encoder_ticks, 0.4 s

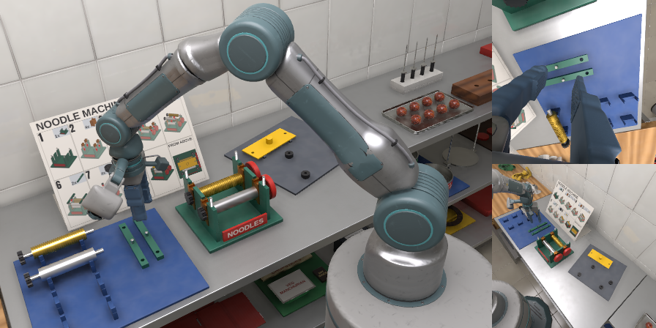R joints -27 39 91 -1 50 -17, 571 270 133, 1 -1 -100, -70 71 -1, 44. Torso joints 233. Base. Camera -326 705 928, 62 -54 -57, -68 -73 -5
1743,2489,3079,2039,2619,1849,44,233,0,0,2048

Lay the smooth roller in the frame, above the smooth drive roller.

1667,2627,2845,2043,2715,1680,44,233,0,0,2048
